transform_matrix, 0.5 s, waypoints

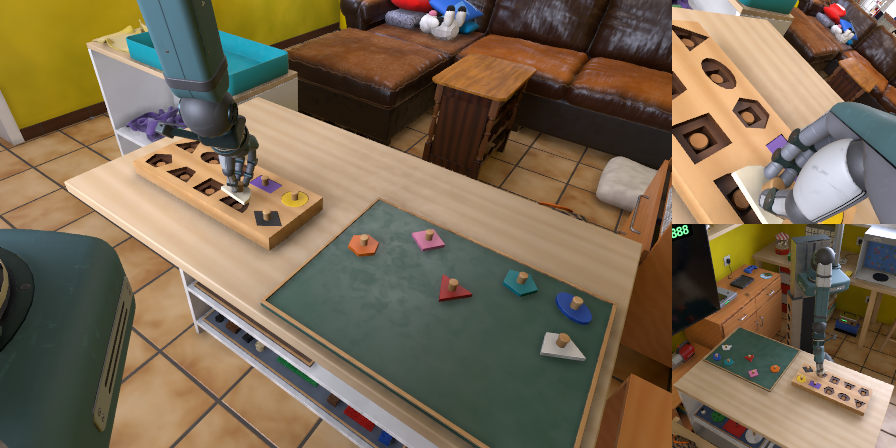R 568 -182 84, 5 9 -99, 87 -50 0, 9, tips 15 33 124, 24 55 125, 6 58 125. Base. Camera -133 -208 559, 74 -18 -64, -20 -98 5
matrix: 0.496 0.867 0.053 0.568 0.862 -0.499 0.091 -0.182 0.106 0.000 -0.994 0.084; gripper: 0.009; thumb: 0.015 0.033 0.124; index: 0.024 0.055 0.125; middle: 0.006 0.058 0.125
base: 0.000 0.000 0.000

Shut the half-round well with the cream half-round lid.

matrix: 0.490 0.870 0.054 0.570 0.865 -0.493 0.096 -0.175 0.110 0.000 -0.994 0.078; gripper: 0.000; thumb: 0.015 0.036 0.123; index: 0.023 0.054 0.125; middle: 0.006 0.056 0.124
